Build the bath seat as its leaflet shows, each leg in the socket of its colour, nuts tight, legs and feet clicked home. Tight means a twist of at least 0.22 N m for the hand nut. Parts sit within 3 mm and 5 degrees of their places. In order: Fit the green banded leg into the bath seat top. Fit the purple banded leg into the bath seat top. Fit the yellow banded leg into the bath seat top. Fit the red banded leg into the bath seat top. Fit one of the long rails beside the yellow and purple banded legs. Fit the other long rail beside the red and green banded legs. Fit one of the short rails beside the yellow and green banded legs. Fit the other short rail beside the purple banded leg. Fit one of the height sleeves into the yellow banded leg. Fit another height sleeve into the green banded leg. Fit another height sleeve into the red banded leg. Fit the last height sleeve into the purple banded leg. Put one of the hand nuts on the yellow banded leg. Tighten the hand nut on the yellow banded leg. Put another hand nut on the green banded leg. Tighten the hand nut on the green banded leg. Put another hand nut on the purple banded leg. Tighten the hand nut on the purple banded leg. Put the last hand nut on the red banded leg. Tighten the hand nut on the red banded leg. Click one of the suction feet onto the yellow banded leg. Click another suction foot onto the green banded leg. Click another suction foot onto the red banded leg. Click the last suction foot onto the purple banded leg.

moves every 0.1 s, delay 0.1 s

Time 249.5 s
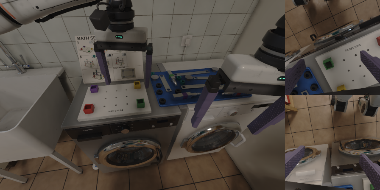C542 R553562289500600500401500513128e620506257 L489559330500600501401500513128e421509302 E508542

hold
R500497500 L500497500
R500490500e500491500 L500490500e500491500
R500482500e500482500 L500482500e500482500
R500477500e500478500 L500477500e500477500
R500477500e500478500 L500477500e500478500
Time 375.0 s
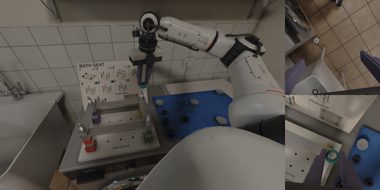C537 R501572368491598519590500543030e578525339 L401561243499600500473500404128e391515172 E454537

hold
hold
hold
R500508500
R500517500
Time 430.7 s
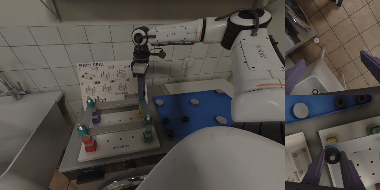C537 R501586366500600500480500402034e570510337 L401560243499600500473500404128e391515172 E454537

hold
hold
R501500500500496500500
R501500499500478500500e504515505
R500500499500459500500e505526508
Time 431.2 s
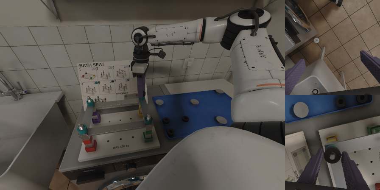C537 R501586366500600500487500401043e571513338 L401561243500600500473500404128e391515172 E454537

R501501501500450500500
R501500501500448500500
R500499500500448500500
R500500500500448500500
R499500500500448500500
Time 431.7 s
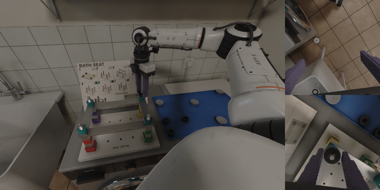C537 R501586366500600500572500431043e572519340 L401561243500600500473500404128e391515172 E454537

R500500500500449500500e501501500
R500500500500449500500
R500500500500448500500
R500501500500448500500
R500500500500448501500e501501500
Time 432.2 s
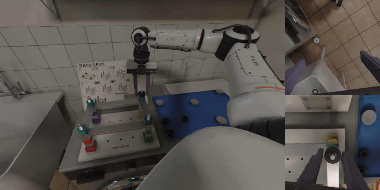C537 R501586366501600500598499522043e572521340 L401561243499600500473500404128e391515172 E454537

R500500500500448501500
R500500500500449500500
R500500500500449500500
R500500500500448500500e500500500
R500500500500448500500
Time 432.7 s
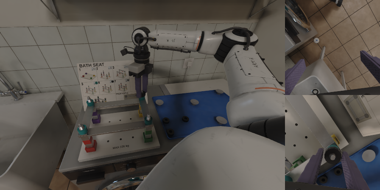C537 R501586366500600500536500593043e572521340 L401561243500600500473500404128e391515172 E454537

R500500500500448500500
R500500500500448500500
R500500500500448500500e500500500
R500500500500449500500
R500500500500449500500
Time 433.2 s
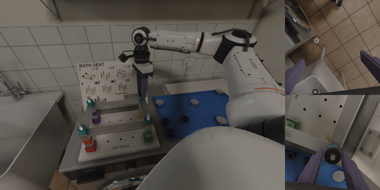C537 R501586366500600500435500576043e572522340 L401561243499600500473500404128e391515172 E454537

R500500500500448500500
R500500500500448500500
R500500500500448500500e499499500
R500500500500448500500
R500500500500449500500
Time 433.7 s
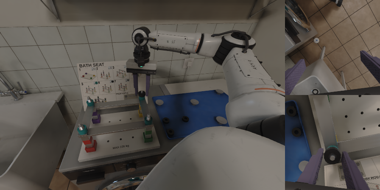C537 R501586366500600500400500497043e572523341 L401561243500600500473500404128e391515172 E454537

R501500500500452500500
R500500500500470500500
hold
R499500500500499500500
R500500501500500500500
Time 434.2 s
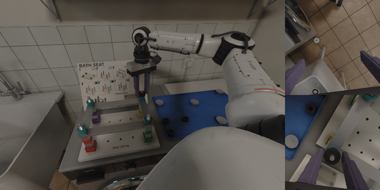C537 R501586366500600500417500445043e572524341 L401561243500600500473500404128e391515172 E454537

hold
R500500500
R500500500500500500487
hold
hold
hold
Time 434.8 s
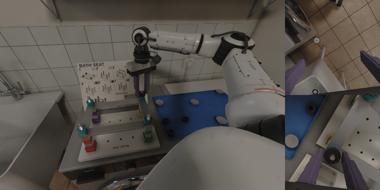C537 R501586366500600500417500445034e572524341 L401561243499600500473500404128e391515172 E454537

R500500500500504500500
R500500500500522500500e500495499
R500500500500541500495
R500500500500550500500
R500500500500552500500
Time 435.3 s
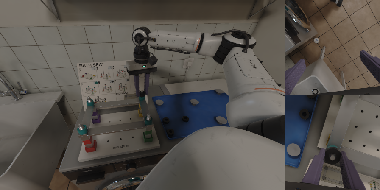C537 R501586366500600500401500483034e572523341 L401561243499600500473500404128e391515172 E454537

R500500500500552500500
R500500500500552500500e500496499
R500500500500552500500
R500500499500552500500
R500500499500552500500
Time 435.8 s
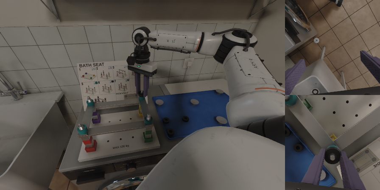C537 R501586366500600500432500573034e572522340 L401561243500600500473500404128e391515172 E454537

R500500500500552500500
R500500500499552500500e500495499
R500500500500552500500
R500500499500552500500
R500500500500552500500
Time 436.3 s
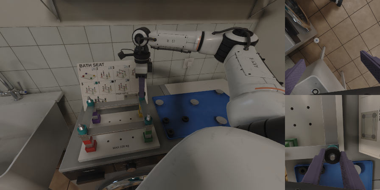C537 R501586366500600500523500597034e572521340 L401561243499600500473500404128e391515172 E454537

R500500500500552500500
R500500500500552500500e499495499
R500500500500552500500
R500500500500552500500
R500500500499552500500
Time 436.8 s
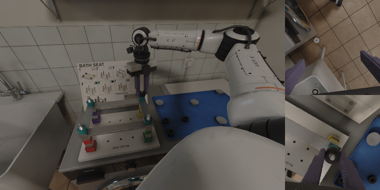C537 R501586366500600500597500525034e572520340 L401561243500600500473500404128e391515172 E454537

R500500500500552500500
R500500500500552500500e499495499
R500500500500552500500
R500500500500552500500
R500500500500552500500
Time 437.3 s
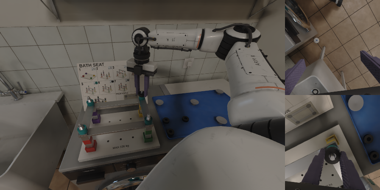C537 R501586366500600500581500441034e572519340 L401561243499600500473500404128e391515172 E454537

R500500500500552500500
R500500500500549500500e499495499
R500500500500534500500
R500500500500518500500
R500500500500510500500
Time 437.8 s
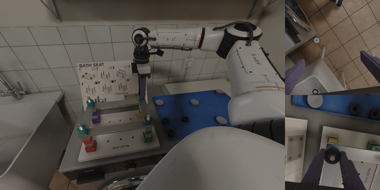C537 R501586366500600500514500401034e571518339 L401561243499600500473500404128e391515172 E454537

R500500500500509500500
R500500500500509500500
R500500500500509500500
R500500500500508500500
R500500500500508500500
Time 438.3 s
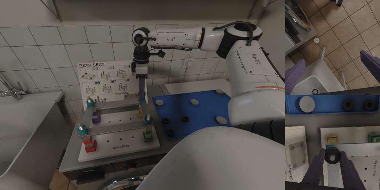C537 R501586366500600500496500400034e571518339 L401561243500600500473500404128e391515172 E454537

R500500500500509500500
R498500498500508500500e498492498
R497501497499507500500e493473493
R499500499500508500500e491463488
R500500499
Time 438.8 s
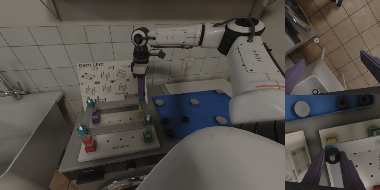C537 R501587366500600500482500402034e569508336 L401561243499600500473500404128e390515172 E454537

R500500500500502500500e499493497
Re499496499
hold
hold
R500500499500500500510
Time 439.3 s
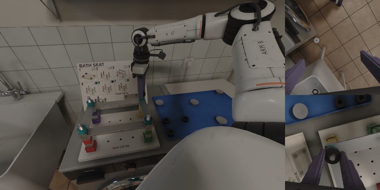C537 R501586366500600500478500402034e569506336 L401561243499600500473500404128e391515172 E454537

R500500499500500500509
hold
hold
hold
hold
R500500501500493500500
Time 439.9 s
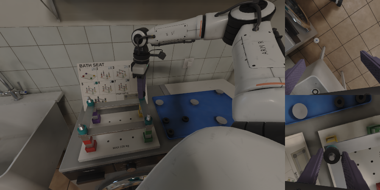C537 R501587366500600500478500402043e569506336 L401561243500600500473500404128e391515172 E454537

R499500500500474500500e507519506
R500500500500456500500e509534511
R501501501500450500500e507534510
R501500501500449500500
R500500500500448500500
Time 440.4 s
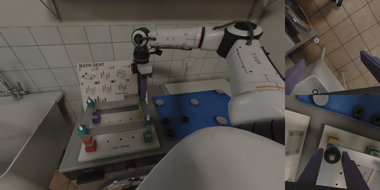C537 R501586366500600500559500419043e572519339 L401561243499600500473500404128e391515172 E454537

R499499500500448500500
R500500500500449500500
R501501500500449500500
R500500500500448500500
R499500500500448500500e500500500
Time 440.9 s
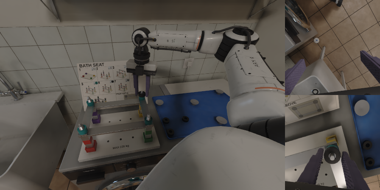C537 R501586366500600500600500494043e572521340 L401561243499600500473500404128e391515172 E454537

R500500500500448500500
R500500500500448501500
R500500500500448500500
R500500500500448500500e499500500
R500500500500448500500
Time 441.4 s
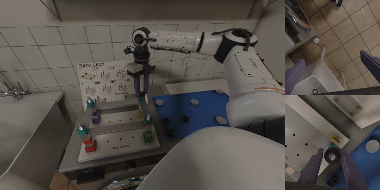C537 R501586366500600500560500580043e572522340 L401561243499600500473500404128e391515172 E454537

R500500500500449500500
R500500500500449500500
R500500500500448500500e500500500
R500500500500448500500
R500500500500448500500
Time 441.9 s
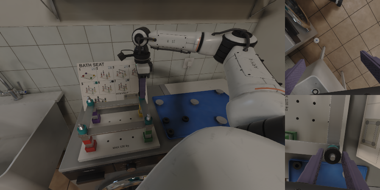C537 R501586366500600500458500591043e572522340 L401560243499600500473500404128e391515172 E454537

R500500500500448500500
R500500500500449500500
R500500500500449500500e500499500
R500500500500448500500
R500500500500448500500
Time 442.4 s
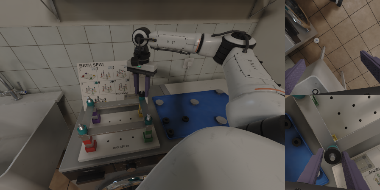C537 R501586366500600500403500525043e572524341 L401561243499600500473500404128e391515172 E454537

R500501500500448500500
R500500500500448500500e500500500
R500499500500455500500
R500499500500475500500
R500501500500492499500
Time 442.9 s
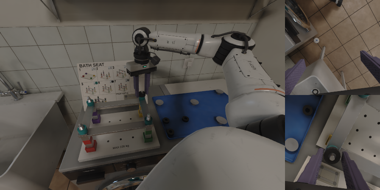C537 R501586366500600500415500447043e572525341 L401561243499600500473500404128e391515172 E454537

hold
R500500500
R501500500500501500487
hold
hold
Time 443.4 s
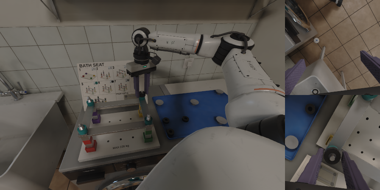C537 R501586366500600500416500446035e572524341 L401561243499600500473500404128e391515172 E454537

hold
R499500500500507500500
R499500500500527500495
R500500500500546500500
R500500500500554500500e501497499
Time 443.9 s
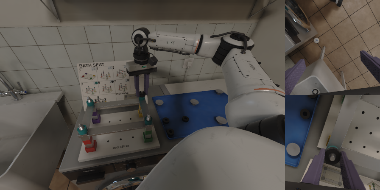C537 R501587366500600500402500482034e572525341 L401561243499600500473500404128e391515172 E454537

R500500500500555500500
R500500500500555500500
R500500500500555500500
R500500500500555500500e500496499
R500500500500555500500
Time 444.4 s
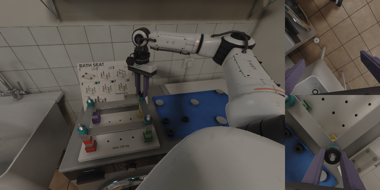C537 R501586366500600500434500575034e572523341 L401561243499600500473500404128e391515172 E454537

R500500500500555500500
R500500500500555500500
R500500500500555500500e500496499
R500500500500555500500
R500500499500555500500
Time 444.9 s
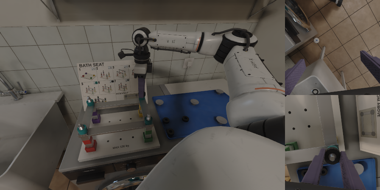C537 R501586366500600500532500595034e572522340 L401560243500600500473500404128e391515172 E454537

R500500499500555500500
R500500499499555500500e498496500
R500500499499555500500
R500500499499555500500
R500500499499554500500
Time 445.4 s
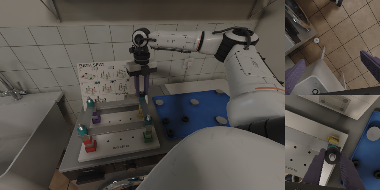C537 R501587366500600500598500520034e572521340 L401561243499600500473500404128e391515172 E454537

R500500499500554500500e499495499
R500500499500555500500
R500500499499555500500
R500500499499555500500
R499500499500555500500
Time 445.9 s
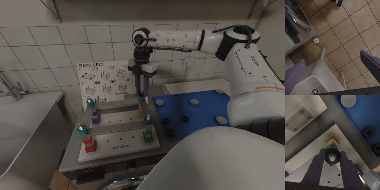C537 R501587366500600500567500426034e572520340 L401561243500600500473500404128e391515172 E454537

R499500499500555500500e499496499
R499500499500555500500
R499500499500548500500
R499500500500528500500
hold
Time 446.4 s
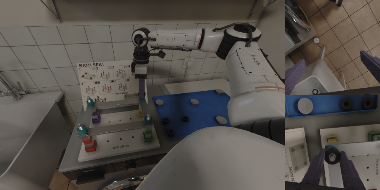C537 R501587366501600500488500401034e571519339 L401560243499600500473500404128e391515172 E454537

hold
R499499500500500501510
hold
hold
R499499500500499500500
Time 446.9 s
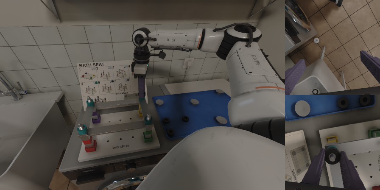C537 R501586366500600500487500401044e572519339 L401560243499600500473500404128e391515172 E454537

hold
hold
R501501500
R501501500500485500500
R500500500500463500500e500499500
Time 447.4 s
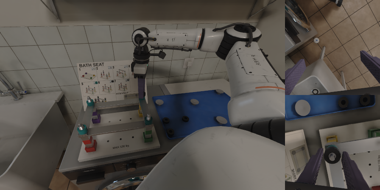C537 R501586366500600500496500400044e572519340 L401560243499600500473500404128e391515172 E454537

R500500500500451500500
R500500500500449500500
R500501500500448500500
R500500500500448500500
R500500500500448500500e500500500
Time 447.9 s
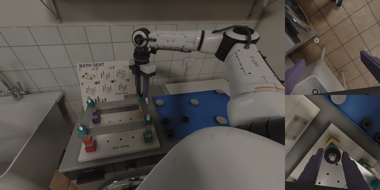C537 R501587366500600500579500439044e572521340 L401561243500600500473500404128e391515172 E454537

R500500500500448500500
R500499500500449500500
R500500500500449500500
R500500500500448500500e501501500
R500500500500448500500
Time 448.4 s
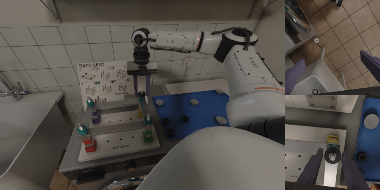C537 R501587366501600500595499532044e572521340 L401561243499600500473500404128e391515172 E454537

R499500500500448501500
R500500500500448501500
R500500500500448500500e500500500
R500500500500449500500
R500500500500449500500
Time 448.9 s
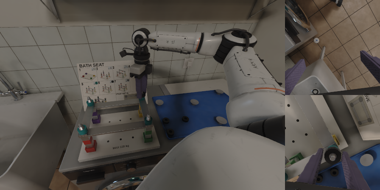C537 R501587366500600500526500597044e572522341 L401561243499600500473500404128e391515172 E454537

R500500500500448500500
R500500500500448500500e500500500
R500500500500448500500
R500500500500448500500
R500500500500449500500
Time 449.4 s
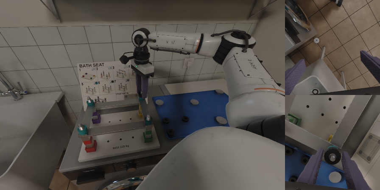C537 R501587366500600500434500575044e572524341 L401561243500600500473500404128e391515172 E454537

R500500500500449500500e500501500
R500500500500448500500
R500500500500448500500
R500500500500448500500e500500500
R500500500500448500500
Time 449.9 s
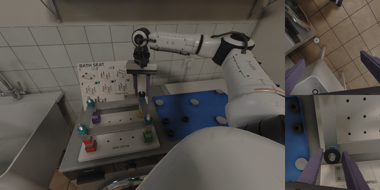C537 R501587366500600500403500477044e572524341 L401561243499600500473500404128e391515172 E454537

R500500500500449500500
R501500500500464500500
R500500500500485500500
hold
hold
